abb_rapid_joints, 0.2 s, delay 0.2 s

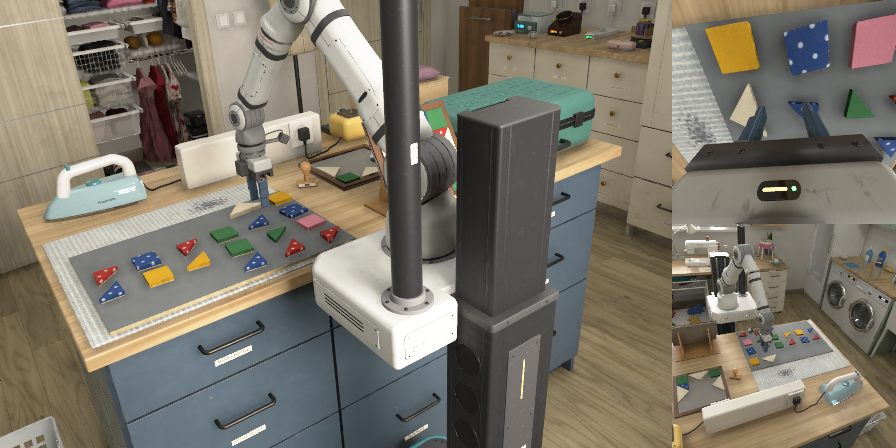R joints -13 36 107 0 37 103, 564 114 59, 0 0 -100, -100 1 0, 52. Torso joints 593. Base. Camera -760 692 683, 77 -46 -45, -55 -83 -8
MoveAbsJ [-12.8,36.0,107.3,-0.2,37.0,103.4], vmax, fine, tool0;
g_MoveTo 51.6;
Set_torso [593.5];
Set_base [0.0,0.0,0.0];

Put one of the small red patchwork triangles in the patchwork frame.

MoveAbsJ [-25.7,39.1,101.0,0.1,39.9,103.3], vmax, fine, tool0;
Set_base [-0.1,0.0,0.0];
